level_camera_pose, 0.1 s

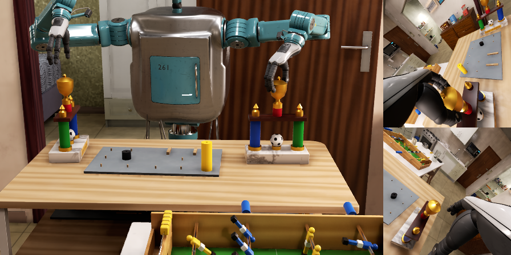R -451 300 1930, 0 100 0, -18 0 -98, 96, tips 15 -12 123, 21 106 124, 4 106 125. L 272 370 1764, 0 100 1, 68 -1 74, 58, tips 16 -10 125, 24 -83 125, 7 -83 125. Base. Camera 617, 0 27 96, 100 1 0
R387575732500600500482500402096t500500500i500500500m500500500 L568592691500600501568499574058t500500500i500500500m500500500 B500500500

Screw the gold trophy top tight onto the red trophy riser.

L568592691500600501529499596058t500501500
